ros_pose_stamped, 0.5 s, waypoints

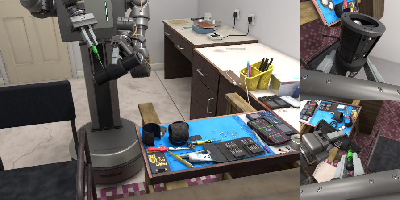R 515 0 324, 48 34 -81, 56 -83 -2, 16. L 571 98 234, 72 -25 -65, 50 -46 73, 69. Camera 1620 47 611, -88 15 -46, 18 98 -3
right_pose: {position: {x: 0.5148, y: -0.0003, z: 0.3237}, orientation: {x: -0.910, y: -0.279, z: -0.292, w: 0.098}}
right_gripper: {position: 0.0156}
left_pose: {position: {x: 0.5711, y: 0.0983, z: 0.2339}, orientation: {x: 0.804, y: 0.421, z: 0.290, w: 0.305}}
left_gripper: {position: 0.0692}

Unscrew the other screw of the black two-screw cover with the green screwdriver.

right_pose: {position: {x: 0.5136, y: 0.0018, z: 0.3223}, orientation: {x: -0.753, y: -0.584, z: -0.302, w: -0.003}}
right_gripper: {position: 0.0000}
left_pose: {position: {x: 0.5699, y: 0.0980, z: 0.2358}, orientation: {x: 0.803, y: 0.420, z: 0.289, w: 0.308}}
left_gripper: {position: 0.0503}
